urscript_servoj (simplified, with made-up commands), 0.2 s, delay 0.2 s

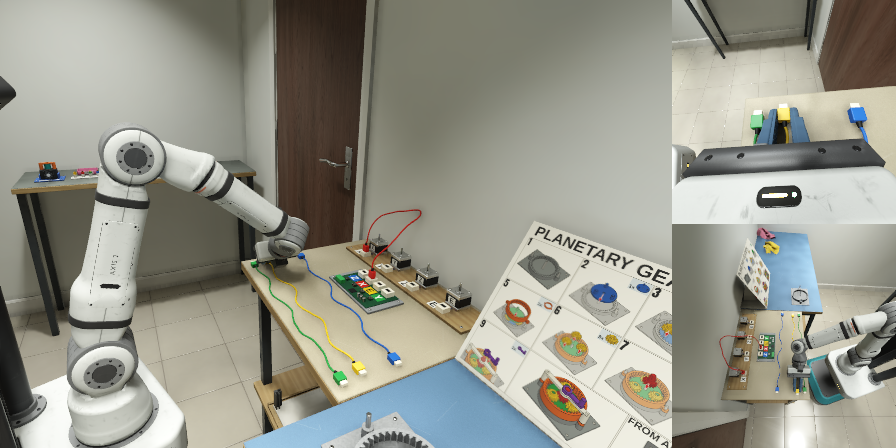R joints 14 9 121 61 64 58, 509 71 15, 23 75 -62, 96 -30 0, 17. Torso joints 204. Camera -80 -744 495, 68 64 -35, 70 -72 4
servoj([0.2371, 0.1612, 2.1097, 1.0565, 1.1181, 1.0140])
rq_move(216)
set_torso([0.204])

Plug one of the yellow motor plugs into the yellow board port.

servoj([0.2335, 0.1298, 2.0712, 1.0050, 1.1428, 1.0628])
rq_move(255)
